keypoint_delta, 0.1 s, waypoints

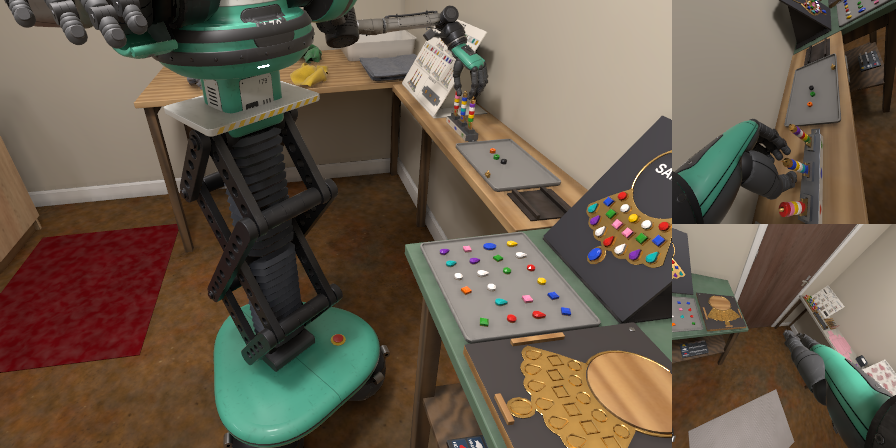R -226 71 418, 0 100 0, 70 0 -72, 30, tips 55 104 74, 27 143 97, 5 153 102, -18 145 97, -40 123 85. L 374 415 1330, 0 100 1, -66 -1 75, 25, tips 15 -27 124, 21 -67 126, 4 -67 125, -13 -67 122, -27 -69 109. Base. Camera 1334, -2 55 84, 100 4 0

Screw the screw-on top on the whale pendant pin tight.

R500500500503501497497501503t500500500i500500500m500500499r500500500l500501499 L500501500497500488505499511t500497500i500504500m500503500r500503500l500503500 B500500500
